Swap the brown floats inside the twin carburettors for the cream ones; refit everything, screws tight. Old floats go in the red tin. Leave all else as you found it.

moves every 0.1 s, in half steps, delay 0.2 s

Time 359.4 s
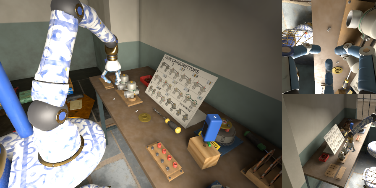C531 R461610461500600500600500497031t500473633i519511633m481511633e441506393

R486528502500560500500t500504499i498499499m502499499
R490528501500552500500t500504498i495497497m505497497
R492534502500532500500t500501500i501500500m500500499
R497544503500512500500i502501501m499501501
R502550506t500499501
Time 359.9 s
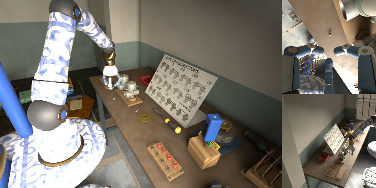C531 R458618462500600500585500447022t500480632i515509631m484509631e437509398

R505552505
R505544503
R505534503
R502518501
hold
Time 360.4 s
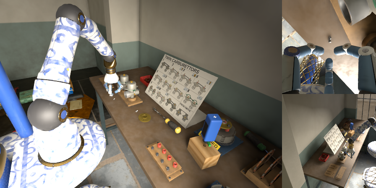C531 R458631463500600499583500445026t500479633i518510633m482510633e439515405

R499500498
hold
R500502500
R500512500500502500500
R500524500500504500500
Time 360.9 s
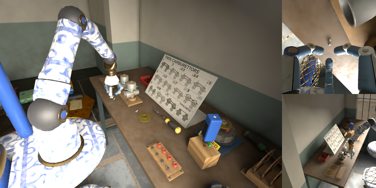C531 R459632463500600500583500445026t500479633i518510633m482510633e439515405

R502528499500504500500
R502528499500504500500
R500524500
R500518500
R500516500
